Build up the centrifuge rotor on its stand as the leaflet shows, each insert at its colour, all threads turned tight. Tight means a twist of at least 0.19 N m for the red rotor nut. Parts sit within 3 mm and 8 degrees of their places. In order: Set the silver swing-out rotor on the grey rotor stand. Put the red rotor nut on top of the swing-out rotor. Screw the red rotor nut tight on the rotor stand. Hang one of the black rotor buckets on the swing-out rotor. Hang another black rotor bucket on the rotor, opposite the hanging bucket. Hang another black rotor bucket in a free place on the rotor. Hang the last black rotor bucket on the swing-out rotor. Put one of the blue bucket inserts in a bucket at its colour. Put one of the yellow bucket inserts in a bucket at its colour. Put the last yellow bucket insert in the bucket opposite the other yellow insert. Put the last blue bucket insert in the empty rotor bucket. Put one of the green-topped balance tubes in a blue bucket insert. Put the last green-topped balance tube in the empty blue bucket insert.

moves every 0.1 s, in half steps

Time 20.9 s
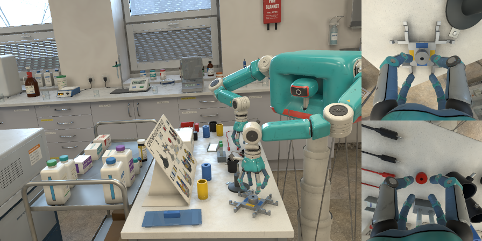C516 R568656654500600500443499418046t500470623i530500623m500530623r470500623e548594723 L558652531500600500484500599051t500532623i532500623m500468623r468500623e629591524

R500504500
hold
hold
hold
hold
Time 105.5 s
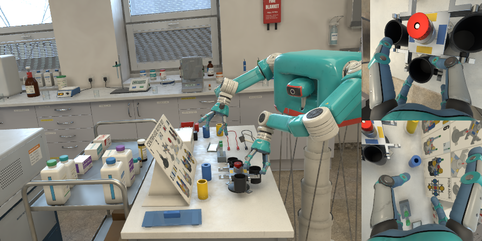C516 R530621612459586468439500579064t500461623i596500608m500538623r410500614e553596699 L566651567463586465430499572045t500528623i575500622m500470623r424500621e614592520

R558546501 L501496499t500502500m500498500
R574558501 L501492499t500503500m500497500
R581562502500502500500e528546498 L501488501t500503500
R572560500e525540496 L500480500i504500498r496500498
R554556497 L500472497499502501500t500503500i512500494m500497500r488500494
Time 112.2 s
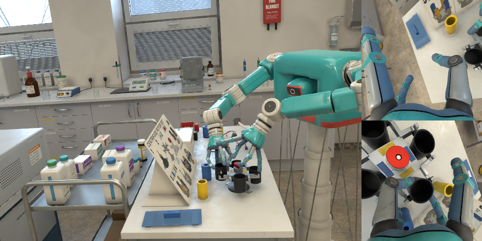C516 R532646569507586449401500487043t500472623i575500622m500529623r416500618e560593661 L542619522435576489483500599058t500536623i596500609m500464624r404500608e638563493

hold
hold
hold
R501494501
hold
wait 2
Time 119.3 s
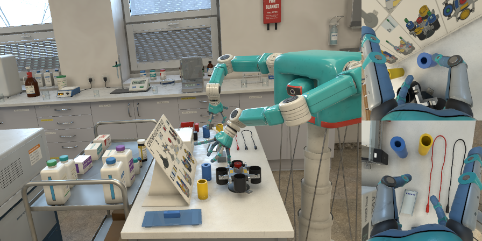C516 R542636707511589544577520439057t500464623i596500609m500535623r405500610e563563746 L523644593435576489483500599058t500536623i596500609m500464624r404500608e599585542

R506508572511474478500
R506508572510474477500
R506510572508476475500
R505510569508478475500
R505512561507480480500
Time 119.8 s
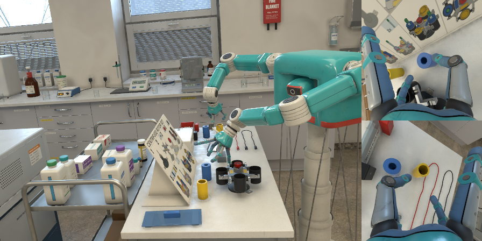C516 R544639727520581555591505459057t500464623i596500609m500535623r405500610e568562751 L523644593435576489483500599058t500536623i596500609m500464624r404500608e599585542

R504516549506484484500
R506518535504490490500
R506518524501496496500
R505514512
R503508505500500500500
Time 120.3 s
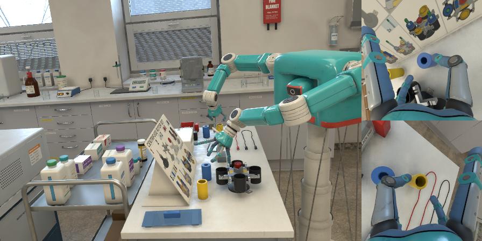C516 R545644734522579558594500465057t500464623i596500609m500535623r405500610e570563753 L523644593435576489483500599058t500536623i596500609m500464624r404500608e599585542

hold
R501500501
hold
hold
hold
L497508500
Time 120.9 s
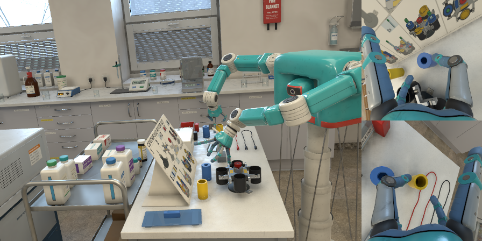C516 R545645735522579558594500465057t500464623i596500609m500535623r405500610e570563753 L523644593435576489483500599058t500536623i596500609m500464624r404500608e599585542

L490518502499500501500
L483530501
L479538500t500496500m500505500
L483532498t500495500m500506500
L489520498t500495500m500506500
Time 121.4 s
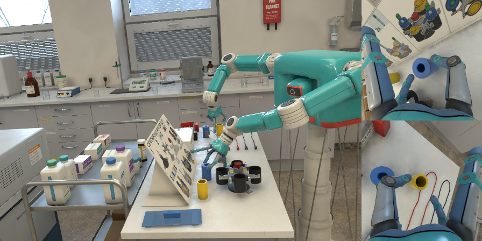C516 R545645735521579558594500465057t500464623i596500609m500535623r405500610e570563753 L518653593435575489483500599050t500532623i596500609m500468624r404500608e599589548

L496508499t500495500m500506500
Lt500495500m500506500
Lt500495500m500506500
Lt500495500m500506500
Lt500497499m500506498
Lt500491496i498500502m500515494r501500501
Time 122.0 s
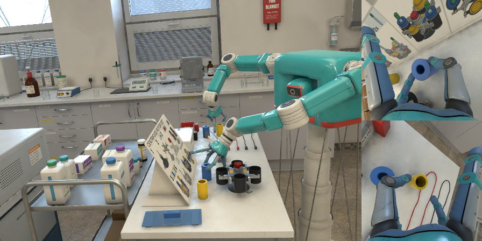C516 R545645735521579558594500465057t500464623i596500609m500535623r405500610e570563753 L518654593435575489483500599039t500526624i596500609m500474624r404500608e599590549

Lt500485493i495500504m500523489r503500503
L501496501t500483492i493500505m500523488r505500504
L501492501i494500504m500524489r505500504
L501484501t500484493i495500504r505500504
L500474500i494500504m500523489r505500504
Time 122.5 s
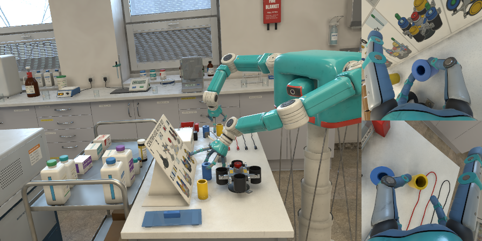C516 R545645735522579558594500465057t500464623i596500609m500535623r405500610e570563753 L517653593435575489483500599036t500525623i589500615m500476623r409500613e599589548

L500458500500506500500r506500504
L503440500500512500500i494500504r506500504
L503420500500518500500i494500503r506500503
L501406499500522500500i495500503r506500503
L504400496500526500500r506500503
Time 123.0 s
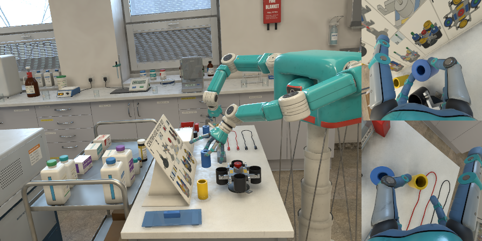C516 R545645735522579558594500465057t500464623i596500609m500535623r405500610e570563753 L517635593434575497496500600036t500525623i580500620m500476623r418500618e598579540

L509406490501526499500i497500501
L520422472501526499500
L531446456500526500500r503500502
L545468438500526500500i498500501r503500502
L555486423501528499500
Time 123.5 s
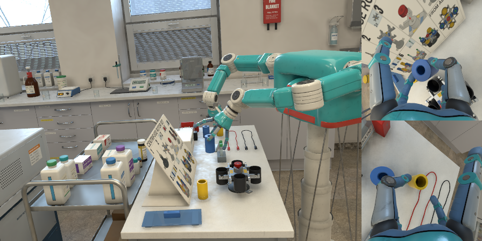C516 R545645735522579558594500465057t500464623i596500609m500535623r405500610e570563753 L523618585435575513519500598036t500525623i577500621m500476623r423500621e605566521

L560498417501528499500
L562504416500526500500
L559512419500526500500
L556522422501526499500
L551532428501524499500
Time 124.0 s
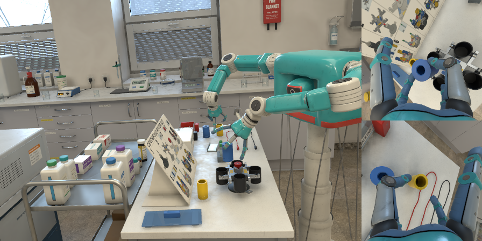C516 R545645735522579558594500465057t500464623i596500609m500535623r405500610e570563753 L538620563441575529544500590036t500525623i575500622m500476623r424500622e626563500

L545540438500522500500
L533536454499516501500e537502479
L521530470500510500500
L512520487499506499500
L504510496
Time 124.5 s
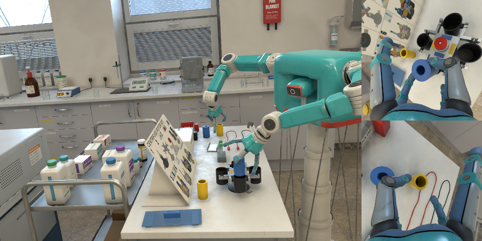C516 R545645735521579558594500465057t500464623i596500609m500535623r405500610e570563753 L548630550446575538557500582036t500525623i575500622m500476623r424500622e635565495

L501502499
hold
hold
L501496501
hold
hold
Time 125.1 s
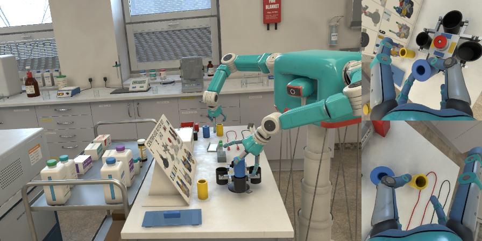C516 R545645735521579558594500465057t500464623i596500609m500535623r405500610e570563753 L548631549446576538557500582036t500525623i575500622m500476623r424500622e635565495

hold
hold
L502498504
L500502508
L500504506
L501506501
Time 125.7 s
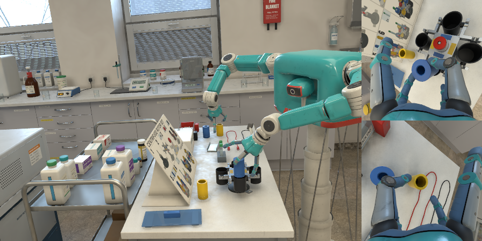C516 R545645735521579558594500465057t500464623i596500609m500535623r405500610e570563753 L547632550446576538557500582036t500525623i575500622m500476623r424500622e634566495

L501508501
L501508501
L503506500
L503504500
L501502501
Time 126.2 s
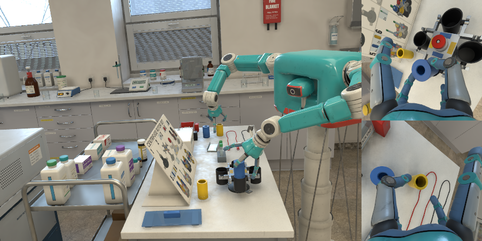C516 R545645735521579558594500465057t500464623i596500609m500535623r405500610e570563753 L547634550447576538557500582036t500525623i575500622m500476623r424500622e634567495

hold
hold
hold
R504504504 L501502499
R507512507 L503510500
R509522511 L503524500
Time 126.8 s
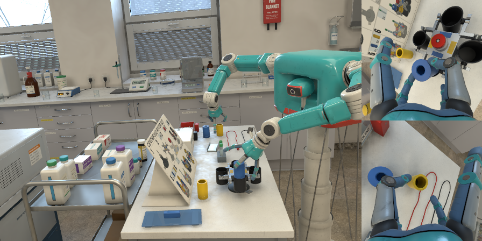C516 R546646735521579558594500465057t500464623i596500609m500535623r405500610e570564753 L547636550447576538557500582036t500525623i575500622m500476623r424500622e634568495

R511530515e499506499 L503532500
R509532516501500501500 L503536500
R508528515t500505500m500497501 L501536501t500488495m500518492
R506520511t500506500m500496501 L501528501t500496499m500506498
R505512507t500506499m500495500 L501516501t500501500m500499500
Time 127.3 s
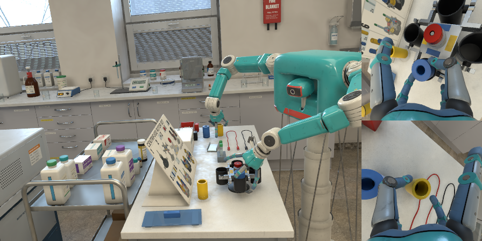C516 R547654739521579558594500465052t500468623i596500609m500534623r405500610e570566753 L547646550447576538557500582037t500526623i575500622m500475623r424500622e633574497

Rt500506500m500494500 Lt500502500m500498500
Rt500505500m500494500 Lt500503500m500497500
Rt500505500m500495500 Lt500504500m500496500
Rt500505500m500494500 Lt500505500i510500495m500495500r490500495
Rt500501499m500498499 Li514500493r487500493
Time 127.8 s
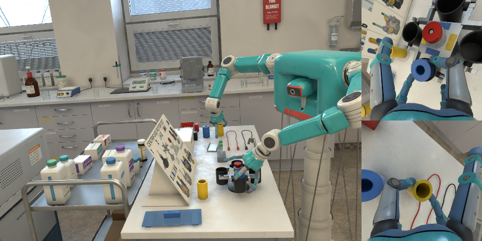C516 R548655739521579558594500465039t500475624i596500609m500527624r405500610e570567753 L547647550446576538557500582047t500531623i577500621m500470623r422500621e633575497

R501498501t500506497i499500501m500489496r500500499 Lt500501500i513500492r488500492
Rt500513494i496500503m500481491r502500502 Li510500493r491500494
Rt500517493i495500504m500476489r505500504 Li508500494r492500494
R501496501i495500504m500478490r505500504 Li507500494r493500494
R501494501i495500504r505500504 L501492499
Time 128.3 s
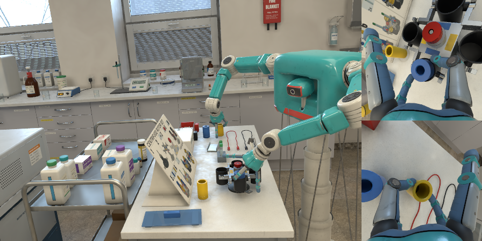C516 R548655740521579558594500465036t500476623i591500613m500525622r410500614e570567753 L547647550446576538557500582050t500532623i594500610m500468623r406500611e633575497

R501490499i495500504r505500503 L500486497
R501484496t500515493i494500504 L501478496501500501500i503500497r498500498
R499478489500506500500i494500504r503500502 L499472483502498504500t500504500i503500497m500496500r498500498
R499472475500512500500i495500503r505500503 L495466463503494505500r498500498
R498468458500520500500i495500503r505500503 L491462441505488507500m500497500r498500498
